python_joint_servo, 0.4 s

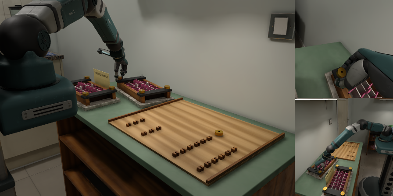R joints -37 67 61 14 18, 649 472 899, -7 18 -98, 92 38 0, 22, tips 15 21 124, 15 72 125, 6 44 74. Torso joints 703. Base. Camera -124 -663 1254, 61 72 -33, 76 -65 -1
arm.servo_j([-0.643, 1.164, 1.062, 0.243, 0.315])
arm.gripper.move(0.022)
arm.move_thumb(0.015, 0.021, 0.124)
arm.move_index(0.015, 0.072, 0.125)
arm.move_middle(0.006, 0.044, 0.074)
torso.move(0.703)
base.move(0.000, 0.000, 0.000)

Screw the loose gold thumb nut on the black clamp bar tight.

arm.servo_j([-0.659, 1.184, 0.990, 0.323, 0.000])
